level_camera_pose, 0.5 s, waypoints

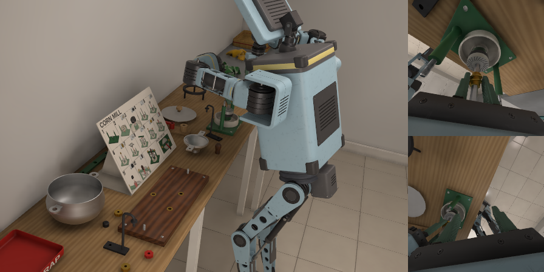R 336 788 2176, 0 100 -1, 97 0 22, 71. L 211 887 2072, 45 89 8, -17 0 99, 27. Base. Camera 1020, 5 47 88, 99 -10 0
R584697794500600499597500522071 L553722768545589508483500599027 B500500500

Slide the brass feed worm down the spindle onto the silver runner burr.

L553729768545589508483500599001
